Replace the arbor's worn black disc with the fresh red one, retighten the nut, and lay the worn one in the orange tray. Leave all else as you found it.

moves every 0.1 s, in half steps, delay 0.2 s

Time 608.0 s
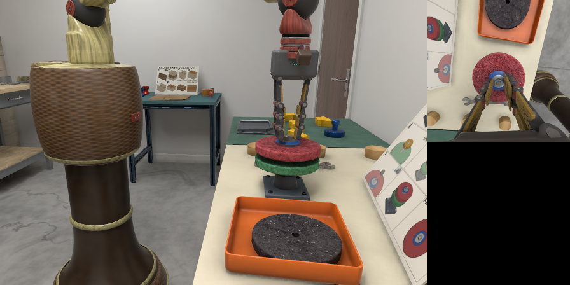C516 R543544422500600501400500498029e467431481

hold
hold
hold
hold
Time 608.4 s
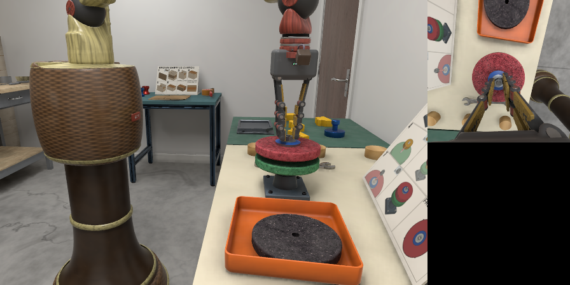C516 R543544422500600501400500498019e467430481

hold
R495496504498524501500
R495496504498566501500
R494496505500594500500
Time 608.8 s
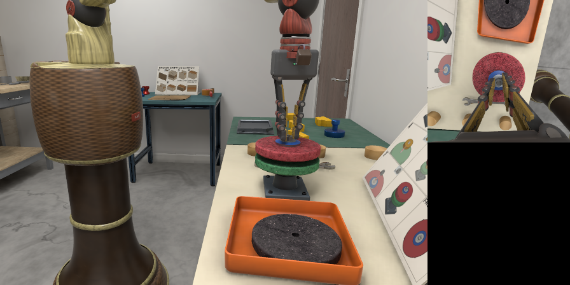C516 R543544422500600501400500501018e467430481

R494496505500602500500
R494496505498604501500
R494496505500604503500
R495496506501604502500
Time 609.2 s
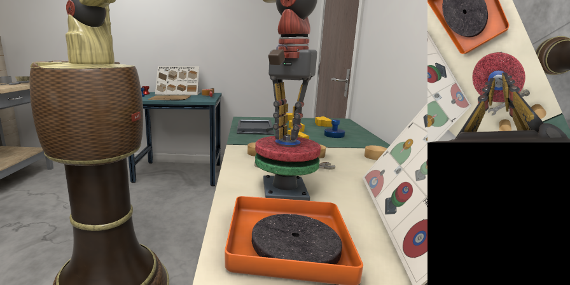C516 R543544422501600500424500565018e466429481

R495496506501606502500
R495496506501606502500
R496496508500604503500
R496496508500604503500
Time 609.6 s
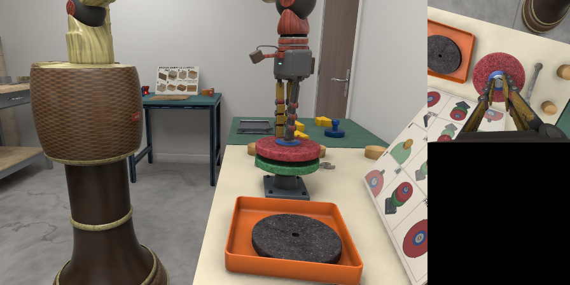C516 R542544423500600500494500600018e466429482

R496496508500604500500
R498496507500604500500
R498496507501604502500
R499496506501604502500
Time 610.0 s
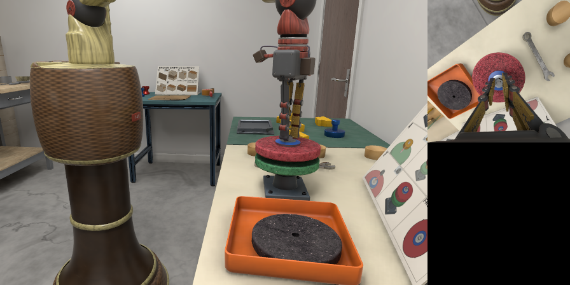C516 R543544423501600500567500574018e466428482

R499496506500604503500
R499496506498604501500
R499496506498604501500
R501496504500606500500
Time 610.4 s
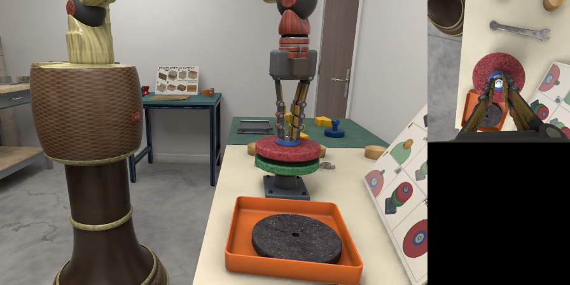C516 R543544423500600500600500505018e467429482

R500496503500606500500
R500496503501604502500
R500496503501604502500
R500496503500598500500
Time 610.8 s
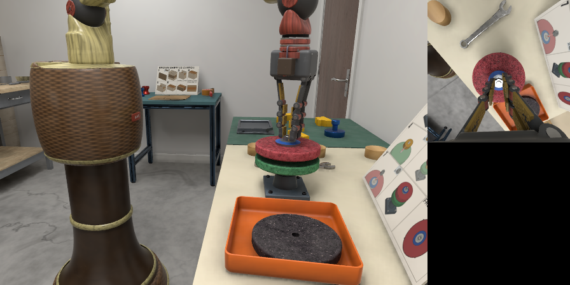C516 R544544423500600500573500432018e467429482

R498496501498584501500
R498496501498570501500
R498496501500556500500
R498496504500544500500
